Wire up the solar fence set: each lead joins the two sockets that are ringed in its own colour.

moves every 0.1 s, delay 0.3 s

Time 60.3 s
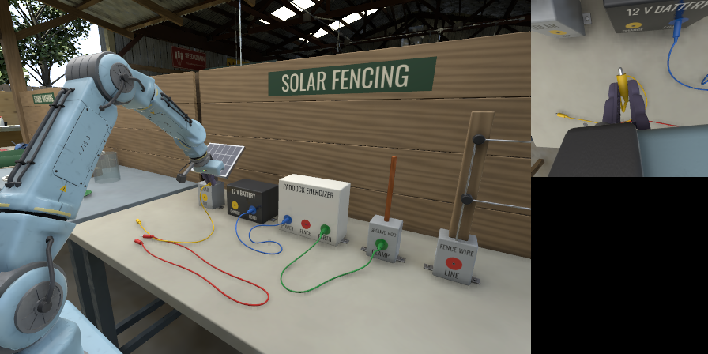C515 R451571483520590539589500455011e419488393

R519536522500506500500
R517526521500504500500
R511513515
R504504507
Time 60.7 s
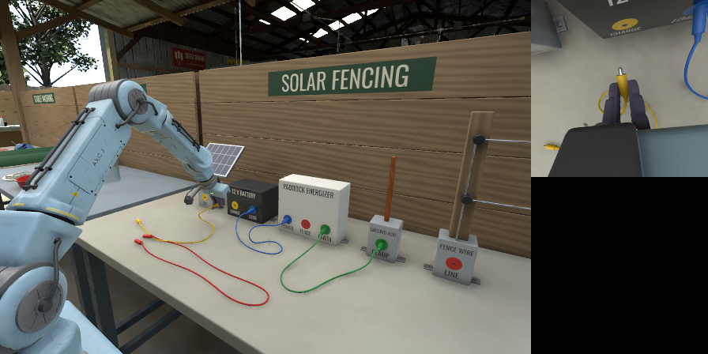C515 R457592489524590536583500445011e420500405

hold
R500499500
hold
R501500500
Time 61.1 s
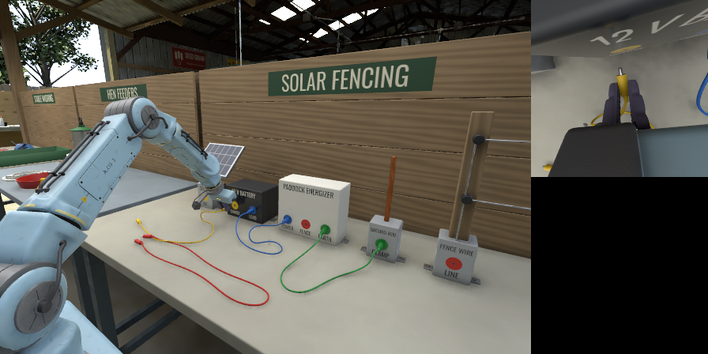C515 R461597495525590536582500443011e423509412

R503499499
R505498500
R506497500
R506498500501500500500
R505498500
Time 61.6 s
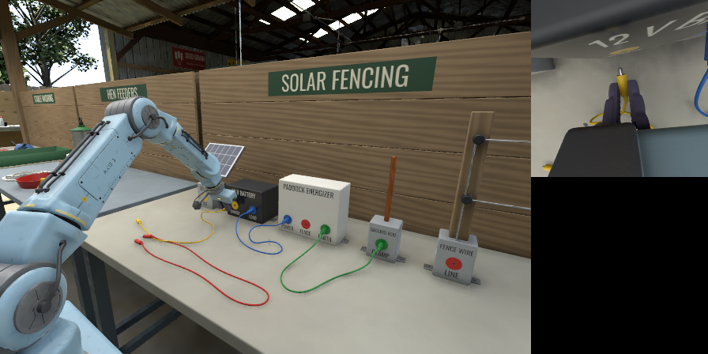C515 R462597494525590536582500443011e423509412

R504499502
R504499504
R504500505
R503500504
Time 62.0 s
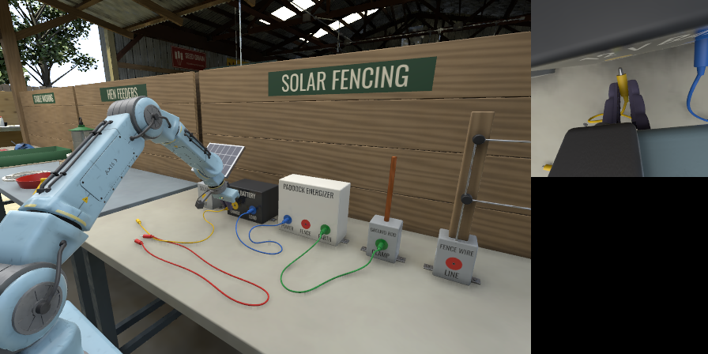C515 R464596495525590537582501443011e425509411

R503501504
R504501504
R504500505
R504500506
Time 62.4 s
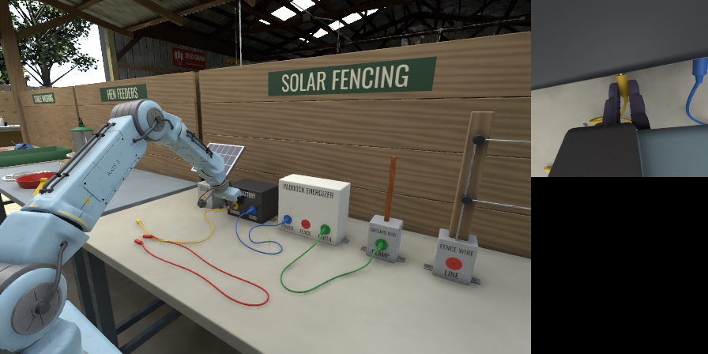C515 R466596497525590537582501443011e426510412

R505500507
R506500508501499499500
R507500509
R507500510
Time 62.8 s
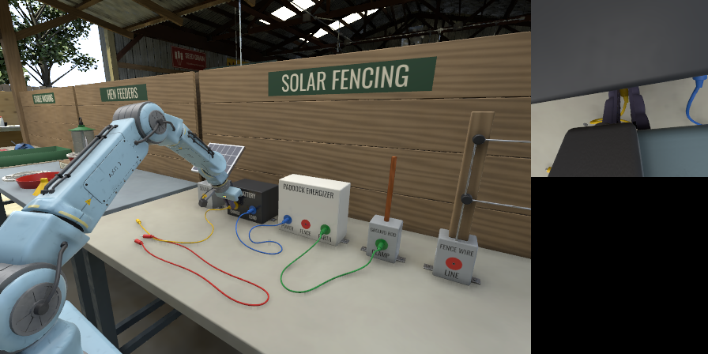C515 R466596498524590536582501443011e427512413

R507500509
R506500508
R505500506
R503500504
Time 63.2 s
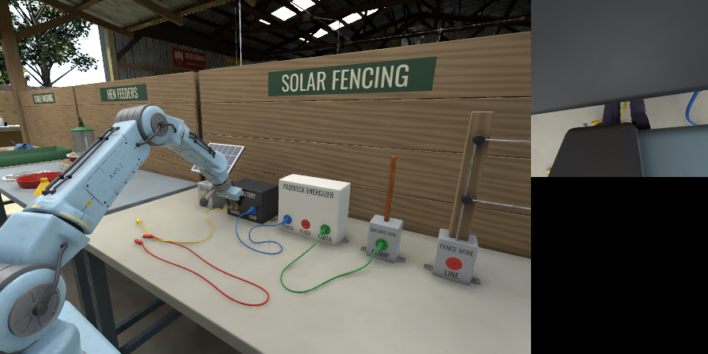C515 R467596499524590535582501443011e428513414

R502500502
hold
hold
R500500500500500500500
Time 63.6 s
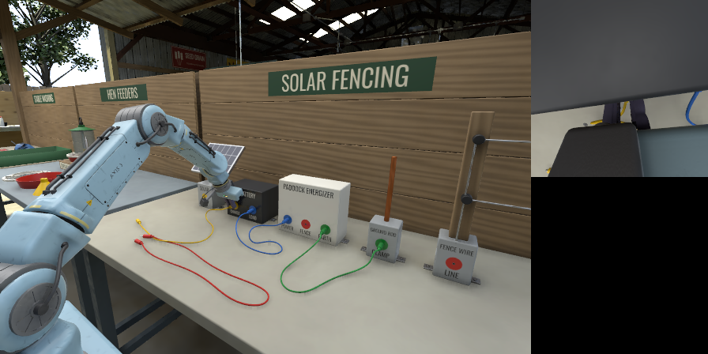C515 R467596499524590536582501443011e427513414

hold
hold
hold
R500500500500500500510
hold
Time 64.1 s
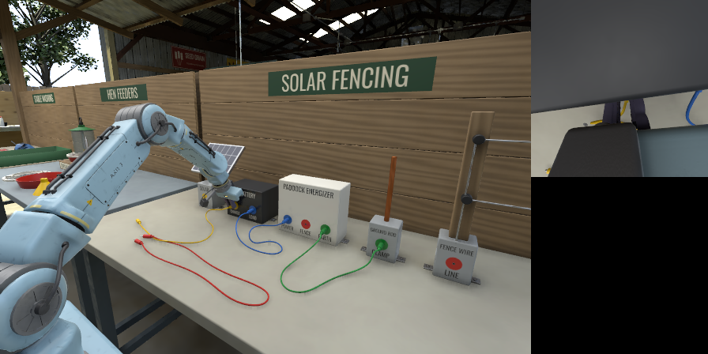C515 R467596499524590536582501443011e427512413

hold
hold
hold
R498491499500498499500
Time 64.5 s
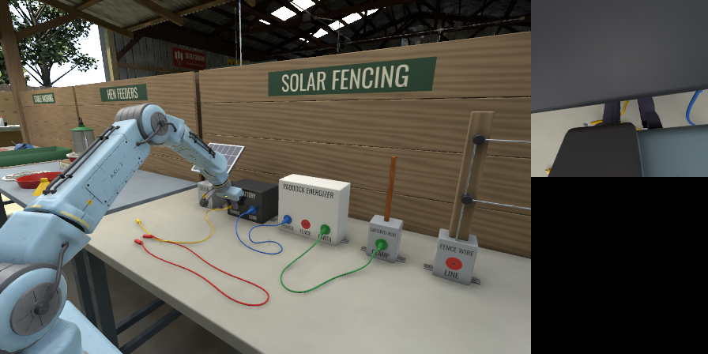C515 R467596499524590536582501443022e427512413

R494479497500495499500
R489469490501490500500
R485466483500485500500
R477471480500482500500
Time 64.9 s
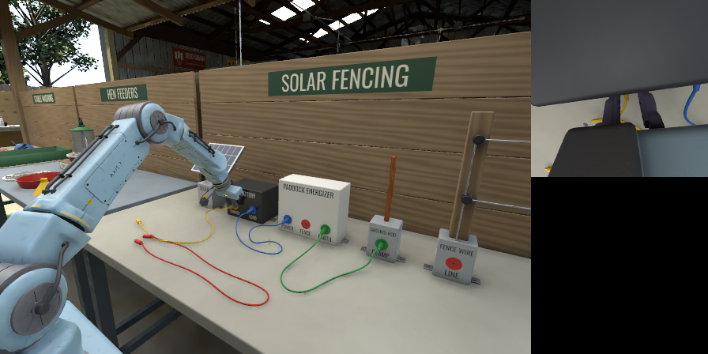C515 R466593498524590537584500445022e427511413

R467481482500482500500
R460493486500482500500
R455501490500482501500
R454505493499482501500
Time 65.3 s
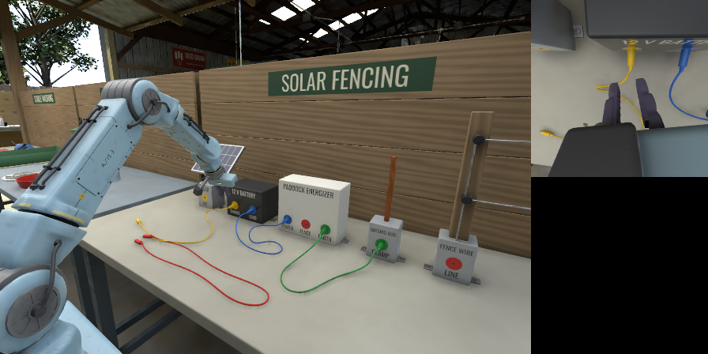C515 R458581491515590542594500465022e428499402

R455504493499482500500
R453504493500482500500
R453504493500482500500
R454505492500482500500
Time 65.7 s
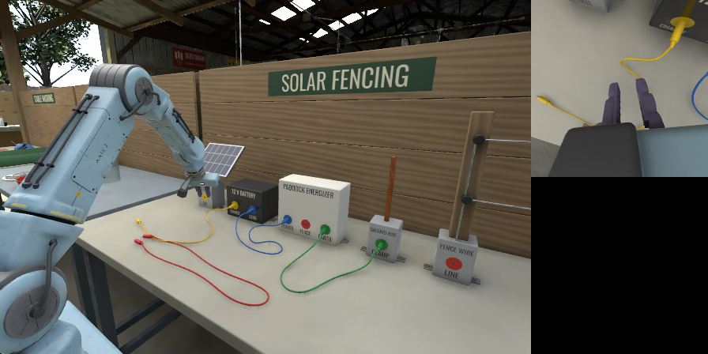C515 R439581486503590544600500492022e427493396

R454505492500482500500
R454505492500482501500
R454505493500482501500
R454506492500482500500
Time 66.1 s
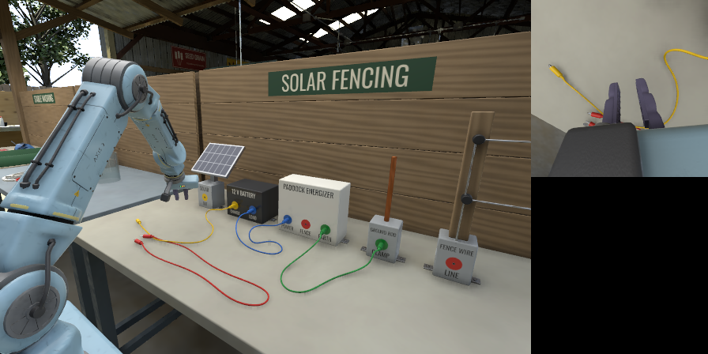C515 R418583482492590543598500520022e425491394

R454506492500482500500
R456510493500482500500
R460515494500483500500
R471520498500488501500
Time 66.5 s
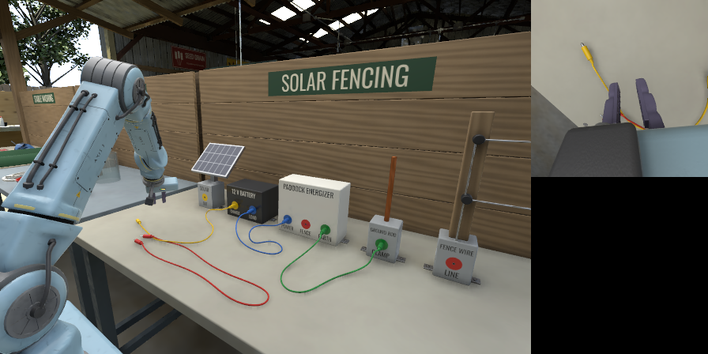C515 R398585479480590539589500545022e424491395

R483523501500494501500
R493517503500498500500
hold
R500501500
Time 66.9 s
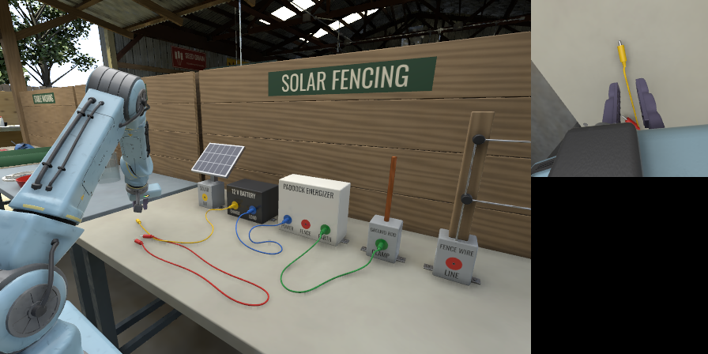C515 R383592477472590534578500563022e422495400

hold
R500500500
R496504505
R492511512
